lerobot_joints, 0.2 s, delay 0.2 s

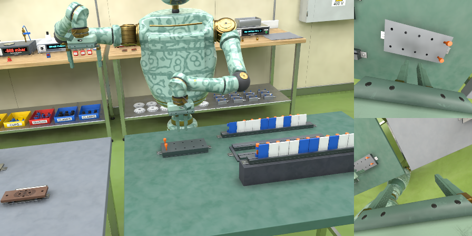R joints 107 71 -77 110 -136 148 162, 383 -370 1239, 0 0 -100, 0 -100 0, 110. L joints 56 14 -71 97 98 -127 129, 403 24 940, 1 1 -100, 19 -98 -1, 22. Torso joints 414. Camera 1748 113 1590, -91 -7 -41, -6 100 -6
{"right_j1.pos": 107.3, "right_j2.pos": 70.6, "right_j3.pos": -76.7, "right_j4.pos": 109.9, "right_j5.pos": -136.4, "right_j6.pos": 148.1, "right_j7.pos": 162.4, "right_grip.pos": 100, "left_j1.pos": 55.7, "left_j2.pos": 13.6, "left_j3.pos": -70.7, "left_j4.pos": 96.6, "left_j5.pos": 97.7, "left_j6.pos": -126.7, "left_j7.pos": 128.9, "left_grip.pos": 20, "t1.pos": 413.7}

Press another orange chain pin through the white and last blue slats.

{"right_j1.pos": 107.2, "right_j2.pos": 70.6, "right_j3.pos": -76.6, "right_j4.pos": 109.9, "right_j5.pos": -136.3, "right_j6.pos": 148.1, "right_j7.pos": 162.5, "right_grip.pos": 100, "left_j1.pos": 57.8, "left_j2.pos": -1.2, "left_j3.pos": -69.7, "left_j4.pos": 77.3, "left_j5.pos": 91.0, "left_j6.pos": -122.3, "left_j7.pos": 121.8, "left_grip.pos": 20, "t1.pos": 413.7}
